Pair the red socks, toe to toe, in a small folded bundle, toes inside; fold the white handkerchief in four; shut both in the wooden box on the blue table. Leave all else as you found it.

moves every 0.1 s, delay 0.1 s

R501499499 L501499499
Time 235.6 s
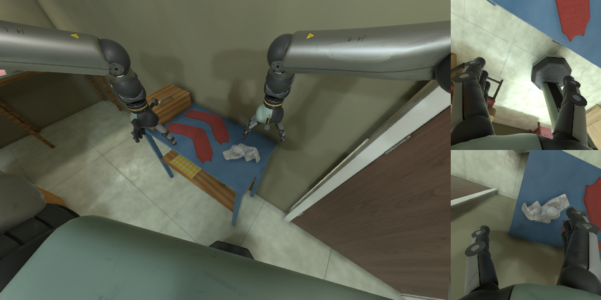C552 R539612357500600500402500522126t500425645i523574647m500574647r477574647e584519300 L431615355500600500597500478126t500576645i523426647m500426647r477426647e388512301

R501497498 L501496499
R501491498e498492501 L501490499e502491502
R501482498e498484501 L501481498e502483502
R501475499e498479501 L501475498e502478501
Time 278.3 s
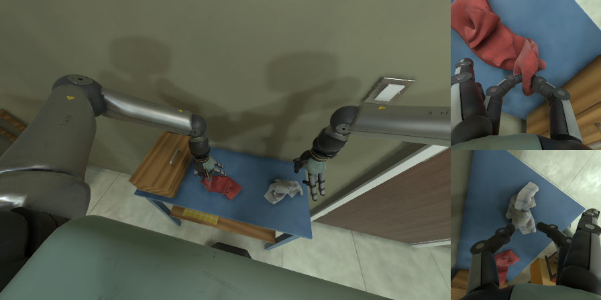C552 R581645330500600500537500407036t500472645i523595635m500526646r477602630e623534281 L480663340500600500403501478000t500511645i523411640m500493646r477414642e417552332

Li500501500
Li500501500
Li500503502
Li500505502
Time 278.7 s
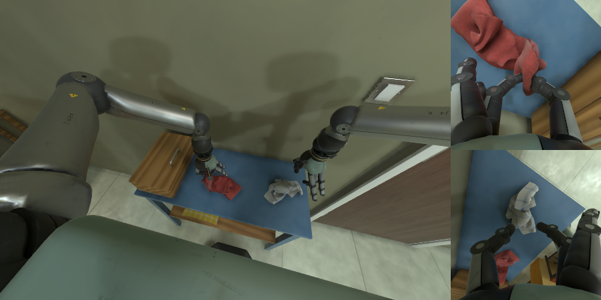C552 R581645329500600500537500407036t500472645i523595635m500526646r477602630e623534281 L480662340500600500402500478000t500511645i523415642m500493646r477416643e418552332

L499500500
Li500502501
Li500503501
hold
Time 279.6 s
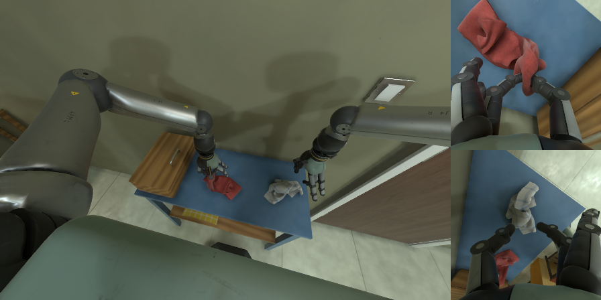C552 R582645329500600500537500407036t500472645i523595635m500526646r477602630e623534281 L485658340500600500401500489000t500511645i523423645m500493646r477416643e422549333

L523484495500515500500
L523487493500515500500
L524490491500516500500e524492504
L523495488500516500500e526494503
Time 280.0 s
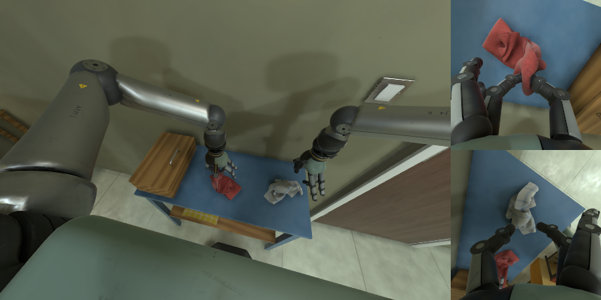C552 R581645329500600500537500407036t500472645i523595635m500526646r477602630e623534281 L495652339500600500401500512000t500511645i523423645m500493646r477416643e431545335

L522501487500516500500
L520505487500515500500
L519509485500514499500
L517512485500513499500
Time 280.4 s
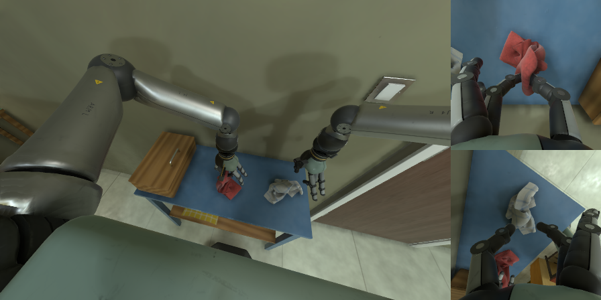C552 R581644330500600500537500407036t500472645i523595635m500526646r477602630e623534281 L504653333500600500406500535000t500510645i523423645m500492646r477416643e441545336

L515515484500513500500
L514515485500512500500
L508509490
L502502496501502499500
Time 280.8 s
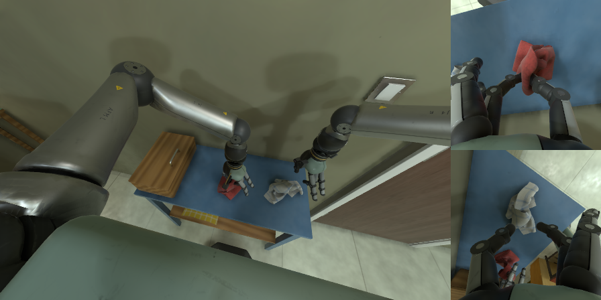C552 R581644329500600500537500407036t500472645i523595635m500526646r477602630e623534281 L511659327500600500414500551000t500510645i523423645m500492646r477416643e449549337

hold
L498499499500500500500
hold
hold
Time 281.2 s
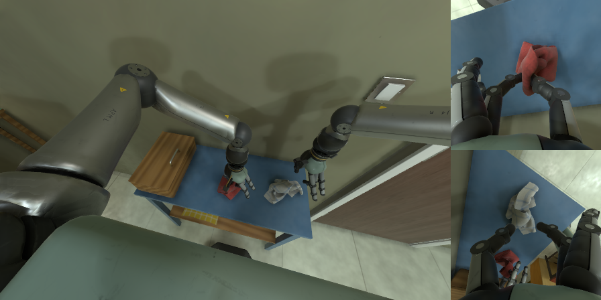C552 R581644329500600500537500407036t500472645i523595635m500526646r477602630e623534281 L511659327500600500414500551000t500510645i523423645m500492646r477416643e449549337

hold
hold
L501509498500502500500
L503518495500504500500
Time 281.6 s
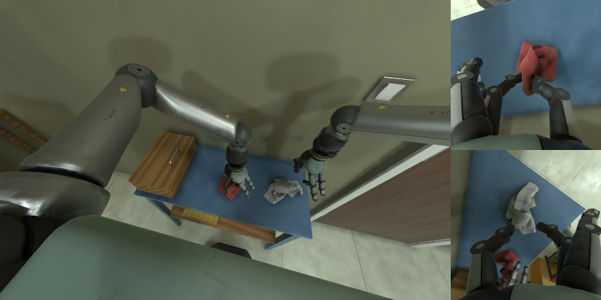C552 R581644329500600500537500407036t500472645i523595635m500526646r477602630e623534281 L511659327500600500414500552000t500510645i523423645m500492646r477416643e449550337

L504522494500504500500e512513499
L505522494500504500500
L505522494500504500500
L504520494500503499500t500476486m500534477
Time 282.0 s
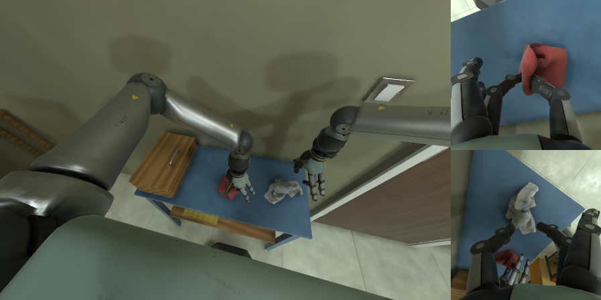C552 R581645329500600500537500407036t500472645i523595635m500526646r477602630e623534281 L514670325499600500418500557000t500510645i523423645m500492646r477416643e454557336

L502512496501502499500t500486492i500493497m500522486r500492495
Lt500506498i500486492m500497497r500485490
Lt500521500i500479487m500479500r500487491
L499499500500500500500t500524501m500476501r500487489
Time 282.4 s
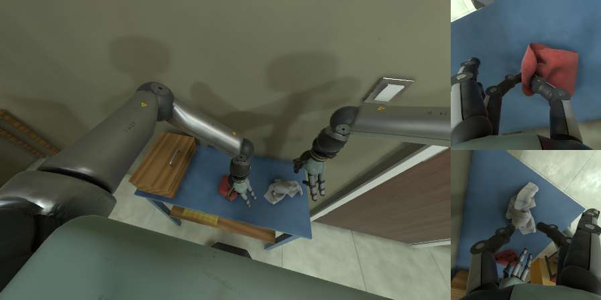C552 R581645329500600500537500407036t500472645i523595635m500526646r477602630e623534281 L515674324500600500419500559004t500512644i523414641m500490645r477408638e455560336

L499499500t500523501i500489492m500478502r500492493
Lt500518500i500494495m500490501
Lt500512499m500498500
L499498499
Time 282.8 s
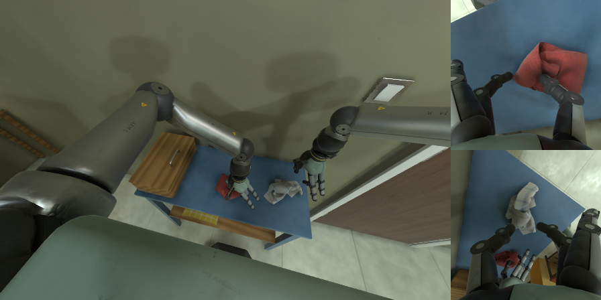C552 R581645329500600500537500407036t500472645i523595635m500526646r477602630e623534281 L515674324500600500419500559051t500536645i523399631m500468647r477398630e455560336

L499489499
L499478499t500497501i500499499
L499474499t500493501
L499473499t500492501
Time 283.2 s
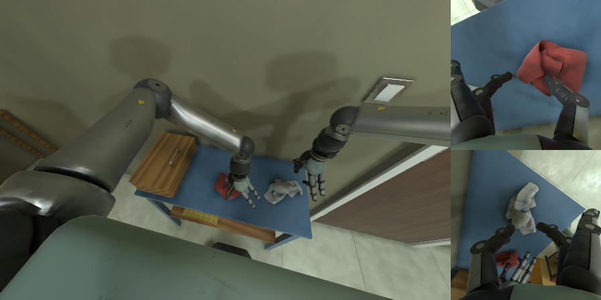C552 R581645329500600500537500407036t500472645i523595635m500526646r477602630e623534281 L515668324500600500419500559053t500540644i523398629m500469646r477398630e454555336

L498473499e497480500
L499473500
L500473500
L500475499500502500500t500499500m500502500
